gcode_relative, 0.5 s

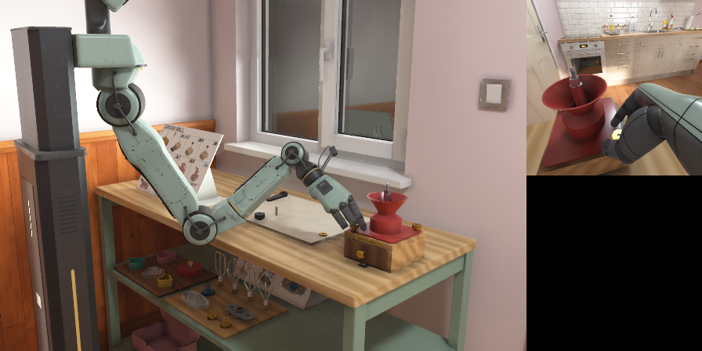R 589 -409 101, 55 -23 -81, -39 -92 0, 15, tips 21 33 148, 21 80 150, 8 53 89, -13 48 79. Base. Camera -444 -1419 573, 56 80 -23, 82 -57 0

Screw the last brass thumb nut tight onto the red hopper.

G91 G1 X-18.7 Y21.8 Z0.6 A0.0 B0.0 C0.0 S16.3
M100 (thumb) -3.1 -5.2 1.3
M100 (index) -0.9 -0.3 0.1
M100 (base) 0.1 0.0 -0.1
